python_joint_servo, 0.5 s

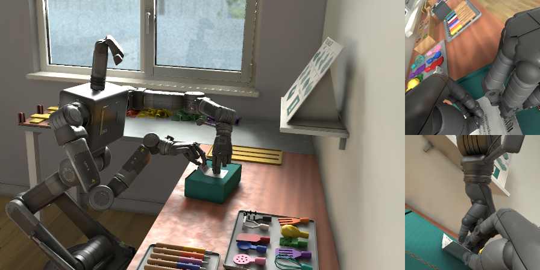R joints 39 11 -51 120 -34 -76 51, 543 -20 105, 74 2 -67, 67 1 74, 0, tips 15 39 124, 24 50 125, 6 51 125, -10 43 56, -22 42 51. L joints 99 15 -87 62 109 -61 -33, 605 -26 89, 0 0 -100, -24 97 0, 0, tips 15 -41 124, 23 -50 125, 6 -49 125, -10 -41 61, -21 -40 55. Torso joints 193. Base. Camera 1089 -1511 731, -33 89 -30, 93 36 4
right.servo_j([0.684, 0.197, -0.888, 2.103, -0.595, -1.331, 0.888])
right.gripper.move(0.000)
right.move_thumb(0.015, 0.039, 0.124)
right.move_index(0.024, 0.050, 0.125)
right.move_middle(0.006, 0.051, 0.125)
right.move_ring(-0.010, 0.043, 0.056)
right.move_little(-0.022, 0.042, 0.051)
left.servo_j([1.730, 0.259, -1.525, 1.084, 1.896, -1.057, -0.583])
left.gripper.move(0.000)
left.move_thumb(0.015, -0.041, 0.124)
left.move_index(0.023, -0.050, 0.125)
left.move_middle(0.006, -0.049, 0.125)
left.move_ring(-0.010, -0.041, 0.061)
left.move_little(-0.021, -0.040, 0.055)
torso.move(0.193)
base.move(0.000, 0.000, 0.000)

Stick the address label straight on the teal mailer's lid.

right.servo_j([0.824, 0.143, -0.822, 2.064, -0.282, -1.580, 0.781])
right.move_thumb(0.018, 0.051, 0.120)
right.move_index(0.022, 0.045, 0.123)
right.move_middle(0.006, 0.045, 0.122)
right.move_ring(-0.011, 0.042, 0.056)
right.move_little(-0.021, 0.042, 0.051)
left.servo_j([1.704, 0.162, -1.486, 0.853, 1.940, -1.143, -0.789])
left.move_thumb(0.018, -0.068, 0.111)
left.move_index(0.019, -0.037, 0.119)
left.move_middle(0.005, -0.037, 0.117)
left.move_ring(-0.010, -0.043, 0.056)
left.move_little(-0.022, -0.041, 0.052)
